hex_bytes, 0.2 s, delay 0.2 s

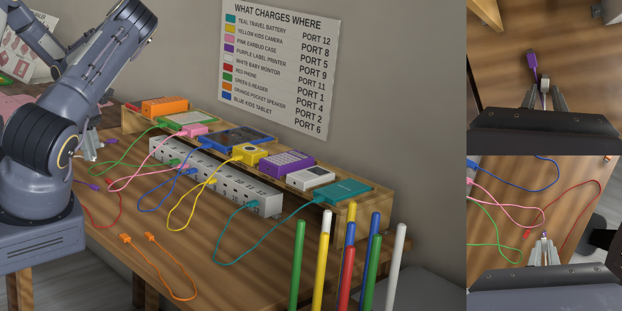R -341 598 1531, 24 97 -10, -37 0 -93, 11. L -393 681 1850, 24 97 10, 40 0 -92, 30. Base. Camera 696, 2 35 94, 100 -5 0

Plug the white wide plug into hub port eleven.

800800800800800800FEC7FE7FF7FA7FB80A7FFBB3800800800
